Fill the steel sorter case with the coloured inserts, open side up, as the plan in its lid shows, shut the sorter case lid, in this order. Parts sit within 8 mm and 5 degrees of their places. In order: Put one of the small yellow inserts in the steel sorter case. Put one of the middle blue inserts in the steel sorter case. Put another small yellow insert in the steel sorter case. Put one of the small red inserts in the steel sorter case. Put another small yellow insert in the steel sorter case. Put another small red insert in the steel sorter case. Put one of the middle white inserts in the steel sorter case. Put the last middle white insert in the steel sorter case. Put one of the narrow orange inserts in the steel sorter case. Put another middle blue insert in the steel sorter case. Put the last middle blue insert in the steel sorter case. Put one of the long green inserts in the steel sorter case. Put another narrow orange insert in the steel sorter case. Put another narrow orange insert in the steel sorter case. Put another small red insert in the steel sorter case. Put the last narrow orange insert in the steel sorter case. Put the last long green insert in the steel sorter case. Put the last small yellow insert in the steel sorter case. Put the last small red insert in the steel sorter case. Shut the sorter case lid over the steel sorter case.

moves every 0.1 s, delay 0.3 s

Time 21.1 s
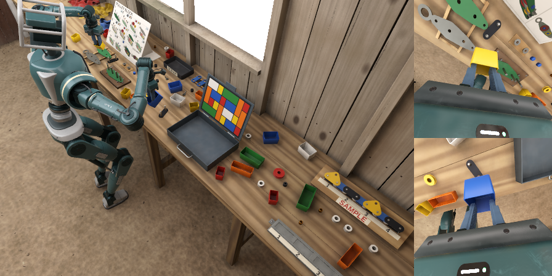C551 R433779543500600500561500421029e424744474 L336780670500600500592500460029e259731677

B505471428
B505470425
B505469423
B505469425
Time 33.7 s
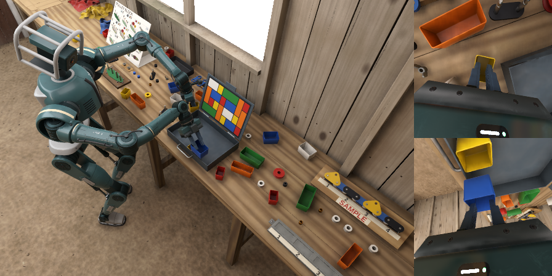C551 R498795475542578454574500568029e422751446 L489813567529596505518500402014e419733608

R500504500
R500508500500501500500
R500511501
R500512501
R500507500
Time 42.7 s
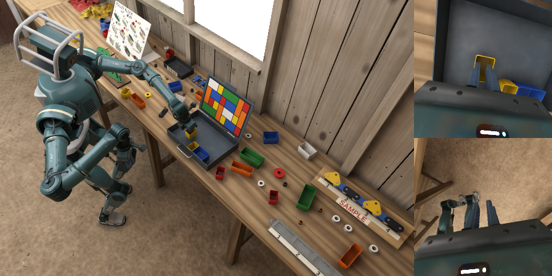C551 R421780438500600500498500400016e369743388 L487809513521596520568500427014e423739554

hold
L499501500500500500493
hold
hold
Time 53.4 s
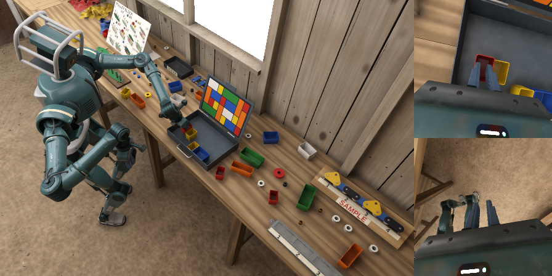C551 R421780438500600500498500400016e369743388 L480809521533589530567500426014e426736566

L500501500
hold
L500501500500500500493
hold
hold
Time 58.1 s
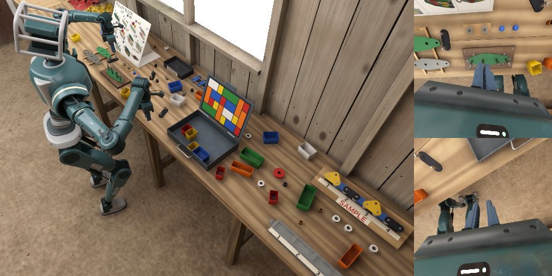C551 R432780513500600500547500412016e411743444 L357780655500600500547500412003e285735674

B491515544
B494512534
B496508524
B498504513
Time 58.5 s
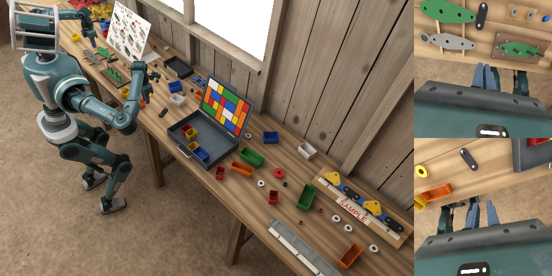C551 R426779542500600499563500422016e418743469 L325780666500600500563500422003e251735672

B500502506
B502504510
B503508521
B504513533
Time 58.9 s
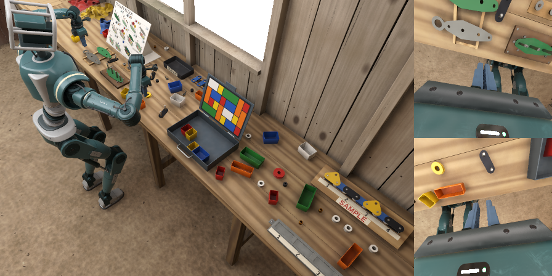C551 R422779552500600499569499427016e420743480 L311780668500600500569500428003e237735668

B505517544
B505521553
B506523560
B507526567
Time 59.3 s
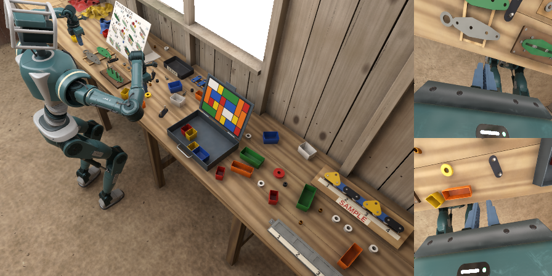C551 R420780562500600500573500432016e423743490 L303779672500600500573500432003e229735667

B508528571
B508529574
B507529576
B507529576
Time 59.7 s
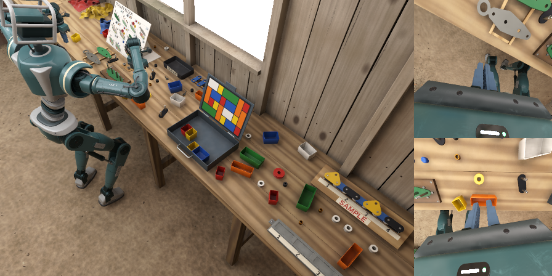C551 R411780593500600500584500446016e426743522 L276779679500600500584500446003e204735661

B507528573
B507527570
B507524565
B506522557
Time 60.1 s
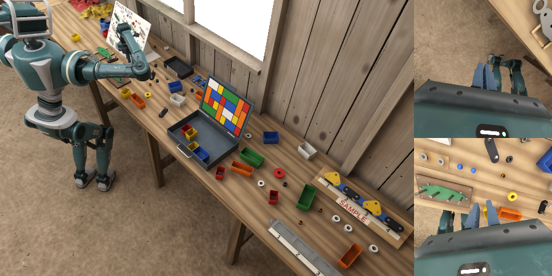C551 R391780628500600500594500467016e422743563 L239780680500600500595500467003e174735646

B505519549
B505515540
B504511529
B502507518
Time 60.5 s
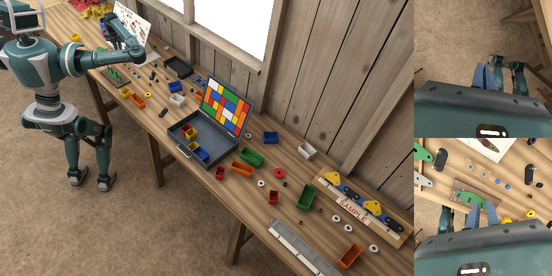C551 R367780654500600500599500487016e412743596 L209780675500600500599500487003e151735628

hold
hold
hold
hold
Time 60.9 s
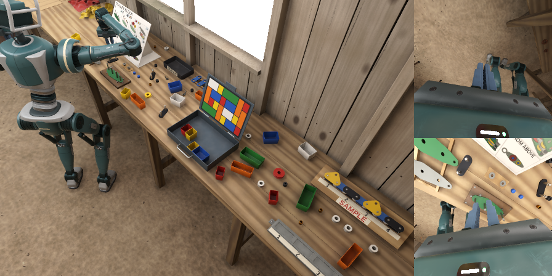C551 R354780664500600500600499496016e404743611 L195780670500600500600500497003e142735618

hold
hold
hold
L509502509499493500500
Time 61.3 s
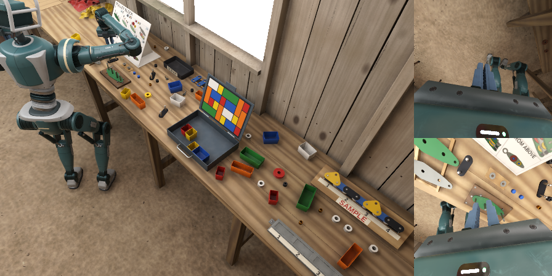C551 R355780664500600500600500496016e404743611 L195780670500600500600500497003e142735618

L519505520498485500500
L529507529497476500500
L536508535497468499500
L536509535497465498500
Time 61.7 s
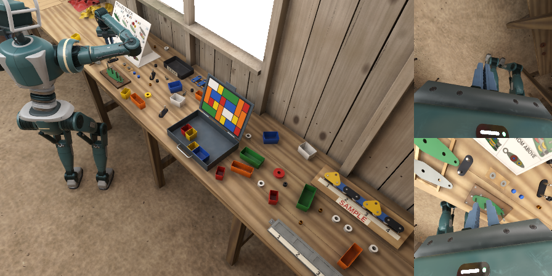C551 R354779664500600500600500496016e404743611 L197780672500600499600500504003e143734620

L534508533497465498500e528491535
L532507532497464497500e527493530
L531507531498464497500e526496526
L530507529498464497500
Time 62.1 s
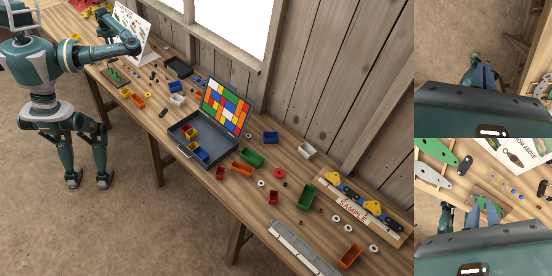C551 R355780664500600500600500496016e404743611 L212784687503600494587501550003e153729639

L530507529499464496500
L529506530500464496500
L528506530499464496500
L529506530500464496500
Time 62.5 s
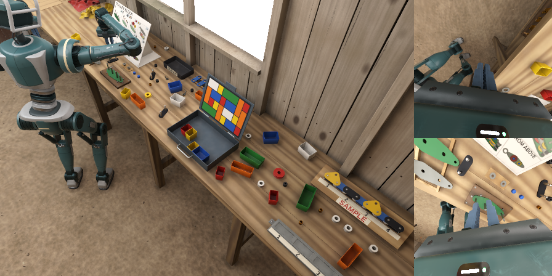C551 R355780664500600500600500496016e404743611 L226787701510599493548501588003e165727651

L529507530501464496500e524499514
L529507531501464496500
L529507533502464496500
L529509534502464496500
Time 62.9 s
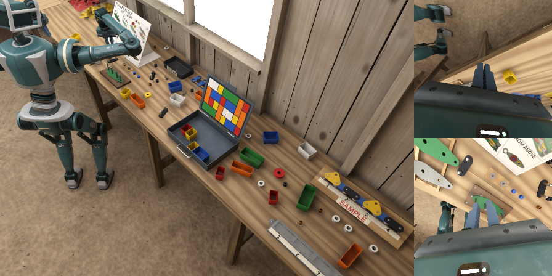C551 R355779664500600500600500496016e404743611 L239790714518598500495500600003e176728659

L531511536503464496500
L532516538504464497500
L532521538504466498500
L524523529503475498500
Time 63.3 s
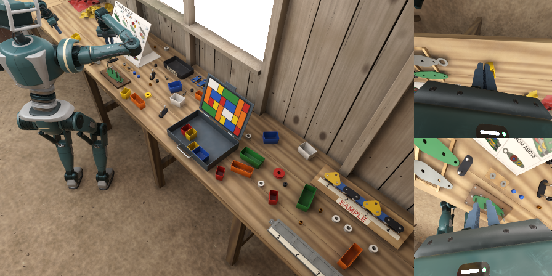C551 R355780664500600500600500496016e404743611 L251794729520597513443501582003e189729666

L513522519502484499500
L504514509501492500500
L501505503501498500500
hold
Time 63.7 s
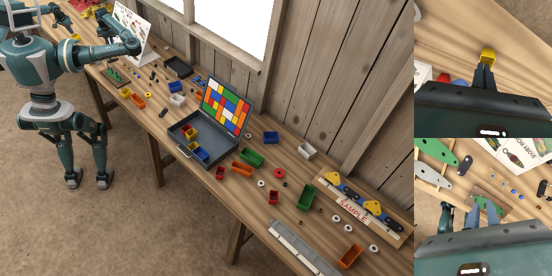C551 R355780664500600500600500496016e404743611 L263803743515596525413500550003e209735671

hold
L499501508500504500500
L499503514500508500500
L500509509
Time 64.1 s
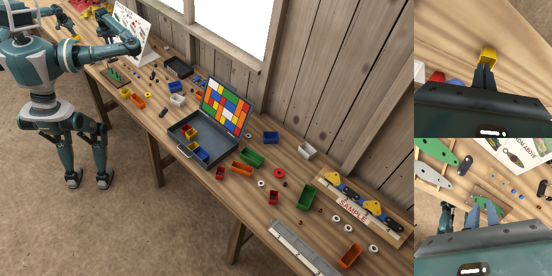C551 R355780664500600500600500496016e404743611 L264805745514596526411500546003e213738671

L500513503
L500515501
L500514500
L500510500
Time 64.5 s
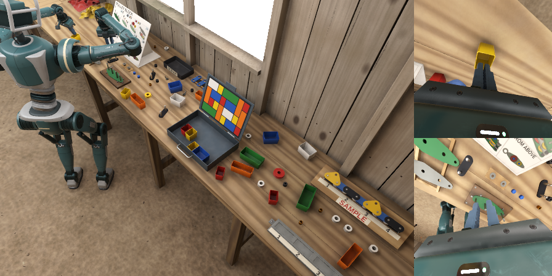C551 R355780664500600500600500496016e404743611 L264808748515596525415500552003e217742671

L500505500500500500514
hold
hold
hold
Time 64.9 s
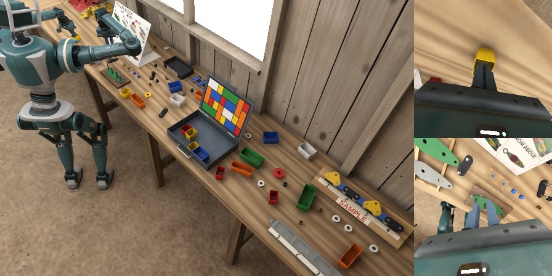C551 R355780664500600500600500496016e404743611 L264813749515596525415500552004e218745672

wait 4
L501500500
hold
hold
hold
R496502509499506500491
R491504519498514500500
R486506529496522501500
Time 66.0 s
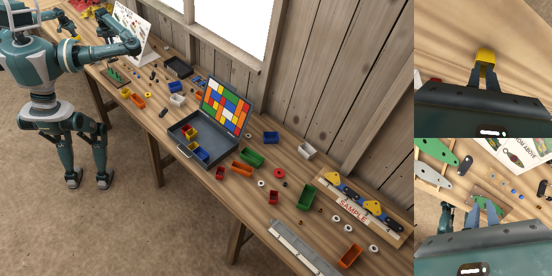C551 R355780664500600500600500496016e404743611 L264813748515596525415500552014e218746671

R483506535495529502500
R483507535495532502500
R483507534496533503500
R484506532496533504500
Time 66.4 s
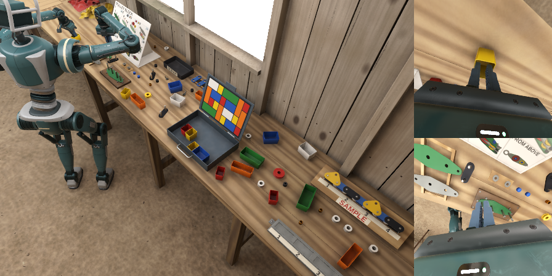C551 R351781672499600496597500476005e401744620 L264813748515596525415500552014e218746671

R484505531496533504500
R485505530497533504500
R485506529498533505500e489501514
R485505528499533505500e490500512
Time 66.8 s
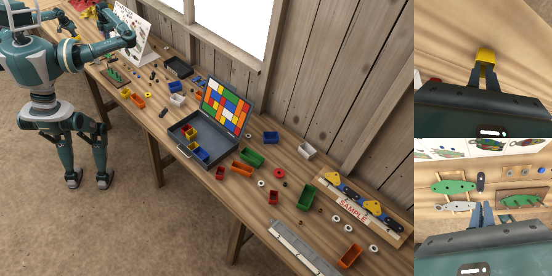C551 R343784687491599490574500432005e393745634 L264813748515596525415500552014e218746671

R485505529499533505500e490502511
R486505529500533506500
R487505529501533506500
R487504529501533506500
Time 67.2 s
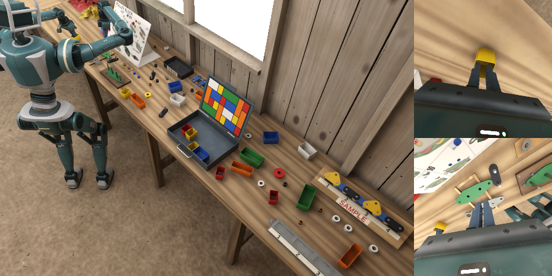C551 R337787700480598493531499405005e387746642 L264813748515596525415500552014e218746671

R487504530502533506500
R488505530503533506500
R488505530503533505500
R488505531504534505500
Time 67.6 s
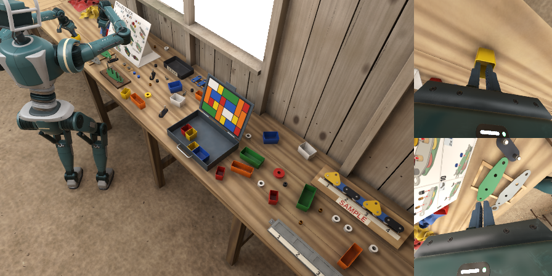C551 R331789713470595505481499402005e383748646 L264813748515596525415500552014e218746671

R489505531505533504500
R490505531505533504500
R489504532505534504500
R490506533505534503500
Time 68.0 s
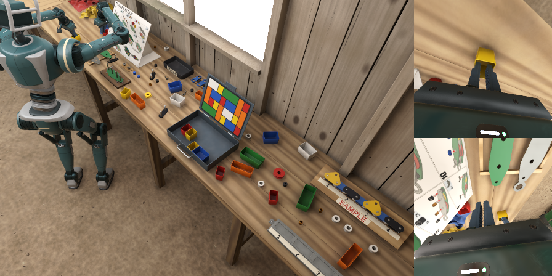C551 R325791727470592525436500424005e380750649 L264813748515596525415500552014e218746671

R491506534506533502500
R492508535507533501500
R492510536507534500500
R494514535506533499500
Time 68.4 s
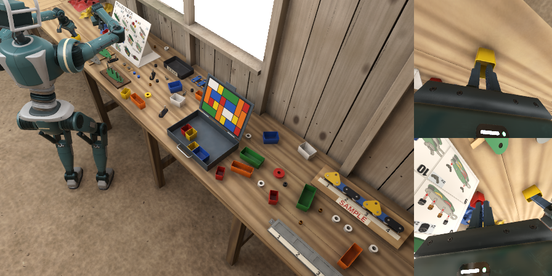C551 R321794741483589543406499465005e372750655 L264813748515596525415500552014e218746671

R497517535505530499500
R501519528504523499500
R504518518503516499500
R505513509502509499500
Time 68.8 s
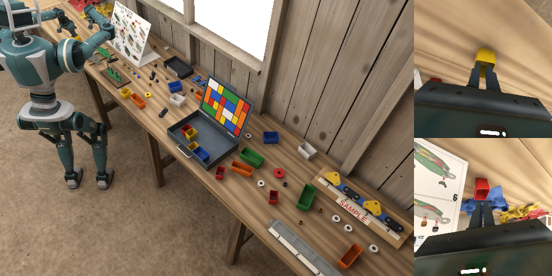C551 R317798756507584554401500514005e353751664 L264813748515596525415500552014e218746671

hold
hold
hold
R504501497500506500500
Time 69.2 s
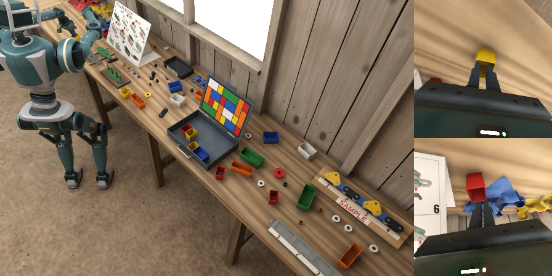C551 R318806765522581554408500539005e335754667 L264813748515596525415500552014e218745671

R506503495500511500500
R504509497500507500500
R501514499
R501515500
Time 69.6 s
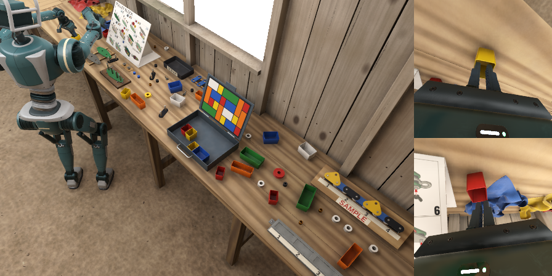C551 R319806765525581553410500543005e334754667 L264813748515596525415500552014e218746671

R500514500
R500510500
R500505500500500500512
R500502500
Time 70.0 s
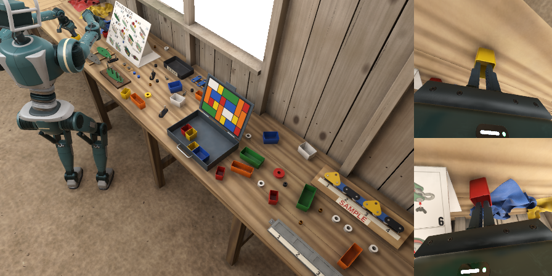C551 R320811764528581551412500548005e332756667 L264813748515596525415500552014e218746671

hold
hold
hold
hold
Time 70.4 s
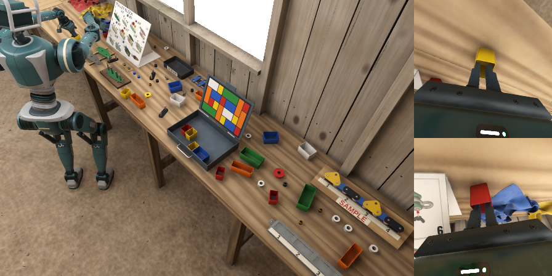C551 R320814764528581551412500548013e331758667 L264813748515596525415500552014e218746671

R497490494 L498489497
R492479487499499500500 L496477493500502500500
R489467479498492501500 L492466488500509500500
R485461473496484502500 L489461483499517501500
R486460468494477502500e545480491 L485462479498524502500
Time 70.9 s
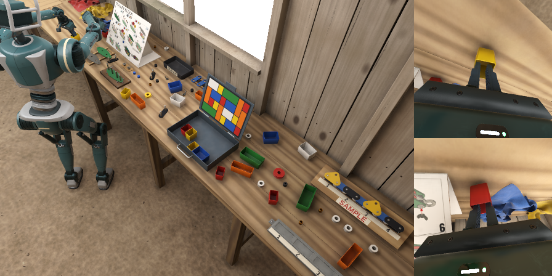C551 R319811762528581551412500548013e333757667 L263810748515596525415500553014e217744672

R487461463492471502500e544478488 L481468474498529502500
R490464460491467501500e539483486 L477475471498533502500e467484491
R493469459490465500500 L476481470498534503500
R495472460490465499500 L476486471498534503500
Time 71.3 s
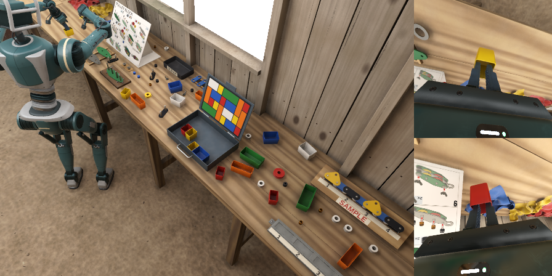C551 R313795750512585551403500523013e351750664 L258794739520596518434500575014e204734670

R497475460490465498500 L476492471498534503500
R499478460491466497500 L475494473499534504500
R501479460491466496500 L476495474500534504500
R503480460492465495500 L476496474500533503500
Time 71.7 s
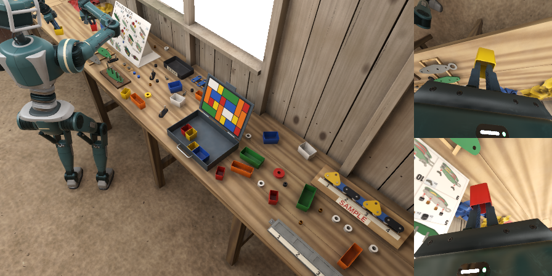C551 R310781732489592539404501471013e366743658 L248786726522597505479500598014e190729666

R503481461493466494500 L476497474500533503500
R504481462494466493500 L476497475501534503500
R505481462494465492500 L476497475501534503500e481497488
R505480462495465492500 L476498476502533503500e481497487
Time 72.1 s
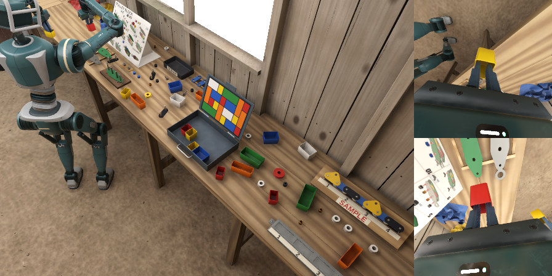C551 R311772714481596519431501428013e373740654 L237784714517598495530500595014e180728661

R505480462497466491500e504481494 L476498476502533503500e480498485
R506480462498466491500e505471490 L476498475502534502500
R506479462499466491500e506466486 L476497475502534502500
R506479462500466491500e506465483 L475496475503533501500
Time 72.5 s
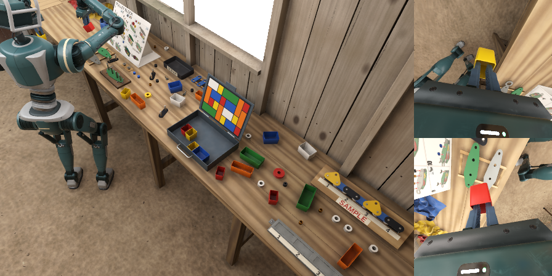C551 R313764697487599504476501403013e375735652 L227783703509599492573499568014e171728655

R506479462501466491500e506465480 L475497474503533501500
R506478460502467491500e506465476 L474497473503534501500
R506476459503467492500e507470474 L473496472503534500500
R506474456504467493500e509474471 L471496469502533500500
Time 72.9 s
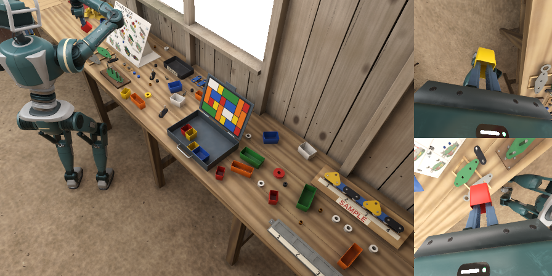C551 R316754681500600501528501404013e378722646 L216782692502600494597499523014e161728647

R506473453505467493500e510476468 L468496467502533500500
R505476457505473495500e509481470 L472496470502527499500
R504481467503483497500e507489478 L478497476501518500500
R502489482501492499500 L487499486500510500500
